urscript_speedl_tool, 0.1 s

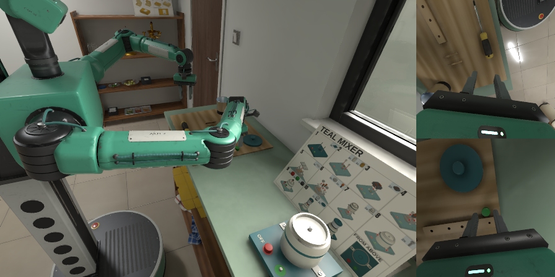R 163 590 831, 14 99 6, 35 1 -93, 35. L -110 457 1062, 0 100 1, -99 0 14, 40. Base. Camera 647, 1 57 82, 100 -3 0

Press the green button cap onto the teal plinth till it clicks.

speedl(in_tool([-0.022, 0.002, 0.088, 0.00, 0.00, 0.00]), a=5) # right
rq_move(173) # right
speedl(in_tool([0.000, 0.000, 0.000, 0.00, 0.00, 0.00]), a=5) # left
rq_move(162) # left
set_base([0.000, 0.000, 0.00])
